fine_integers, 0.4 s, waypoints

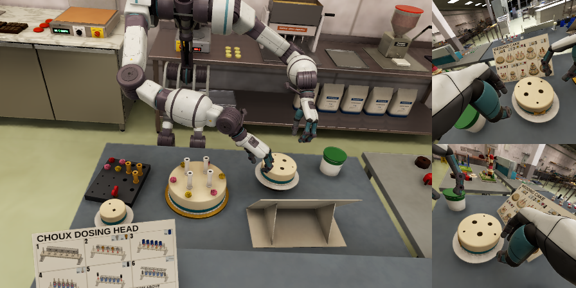R 645 404 143, -22 21 -95, 57 82 4, 38, tips 21 29 153, 30 87 154, 6 88 154. L 497 580 203, 18 -19 -96, -90 -44 -8, 38, tips 21 -29 153, 30 -87 155, 6 -87 155. Base. Camera 1684 205 1021, -79 1 -61, -5 100 8
64495,40408,14324,-8458,-27280,-1918,3767,2134,2901,15271,3015,8661,15411,563,8756,15416,49685,58010,20273,25792,-16273,3976,3790,2124,-2900,15318,3009,-8722,15498,570,-8738,15462,0,0,0

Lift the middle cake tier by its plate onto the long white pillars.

68985,41485,12693,-11863,-25537,-2339,3758,2148,2873,15274,3012,8667,15409,566,8763,15412,49794,58479,15234,28072,-11310,4855,3799,2142,-2922,15392,3006,-8677,15496,572,-8694,15458,1,-2,2
